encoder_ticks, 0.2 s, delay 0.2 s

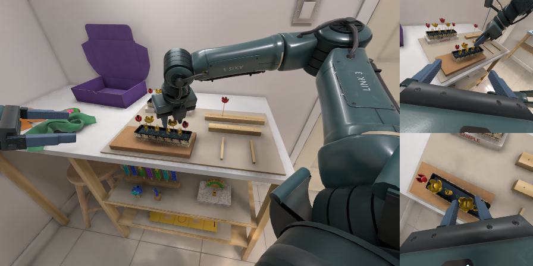R joints 124 50 -117 114 -97 71 70, 504 -228 906, 45 -6 -89, -13 -99 0, 40. L joints 57 20 -25 85 -86 82 -41, 538 28 972, 7 -92 -38, -100 -7 0, 110. Torso joints 243. Base. Head -35 37. Camera 100 -50 1185, 65 -46 -60, -58 -82 0
3455,2617,715,3340,948,2858,2850,40,2698,2271,1759,3018,1071,2977,1581,110,243,0,0,2048,1646,2468

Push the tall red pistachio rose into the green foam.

3466,2615,714,3337,959,2861,2845,44,2698,2271,1759,3019,1071,2977,1582,110,243,0,0,2048,1647,2468
